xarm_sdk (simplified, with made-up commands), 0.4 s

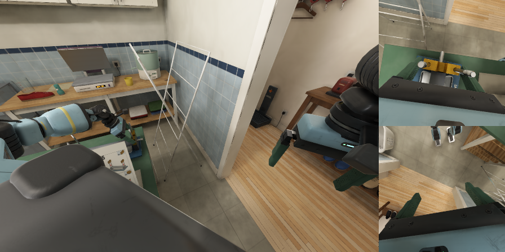R 347 -116 1192, 0 0 -100, 0 100 0, 110. L 425 573 925, 36 -33 -88, -68 -73 -1, 94. Base. Head 27 40. Camera 105 39 1441, 68 35 -64, 45 -89 0
right.set_servo_cartesian([346.6, -115.7, 1192.5, 180.0, -0.1, 179.9])
right.set_gripper_position(850)
left.set_servo_cartesian([424.9, 572.7, 924.6, -179.7, -28.9, -43.4])
left.set_gripper_position(726)
base.move(0.0, 0.0, 0.0)
head.move(27.0, 40.0)

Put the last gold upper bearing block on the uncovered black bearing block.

right.set_servo_cartesian([346.1, -116.1, 1192.8, 180.0, 0.0, 179.9])
left.set_servo_cartesian([419.9, 577.0, 957.3, -179.7, -29.0, -43.3])
base.move(-0.1, 0.0, 0.0)
